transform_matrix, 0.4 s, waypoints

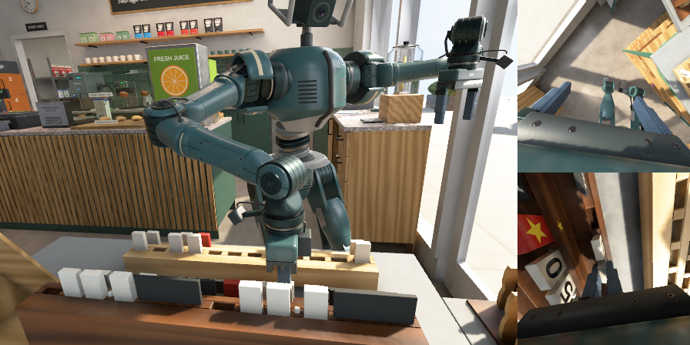R 484 -348 67, 1 0 -100, -83 56 -1, 11. L 373 238 307, 0 0 -100, 0 -100 0, 110. Base. Camera 839 -545 414, -87 38 -30, 42 91 -5
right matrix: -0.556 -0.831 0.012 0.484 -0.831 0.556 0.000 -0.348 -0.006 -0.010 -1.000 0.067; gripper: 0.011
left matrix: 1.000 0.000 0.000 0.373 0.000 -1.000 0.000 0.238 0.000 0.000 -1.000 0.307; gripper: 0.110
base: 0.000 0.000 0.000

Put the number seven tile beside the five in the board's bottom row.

right matrix: -0.559 -0.829 0.002 0.483 -0.829 0.559 0.006 -0.348 -0.006 0.002 -1.000 0.063; gripper: 0.026
left matrix: 1.000 0.000 0.000 0.374 0.000 -1.000 0.000 0.238 0.000 0.000 -1.000 0.307
base: -0.001 0.000 0.000
